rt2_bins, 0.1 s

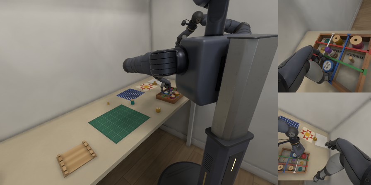R 478 -150 401, 0 0 -100, 98 19 0, 96, tips 15 -12 123, 21 106 124, 4 106 125, -13 107 122, -28 104 102. L 527 -54 40, 1 -1 -100, 13 99 -1, 28, tips 16 -18 124, 15 -77 126, 6 -45 62, -10 -43 56, -22 -42 51. Base. Camera -426 489 542, 87 -27 -42, -32 -95 -6

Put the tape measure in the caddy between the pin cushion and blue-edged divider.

0 128 128 128 128 128 128 0 128 128 128 128 128 128 128 128 128 128 128 128 128 128 128 125 130 141 128 128 126 171 128 128 128 128 128 128 128 128 128 128 128 128 128 128 128 128 128 128
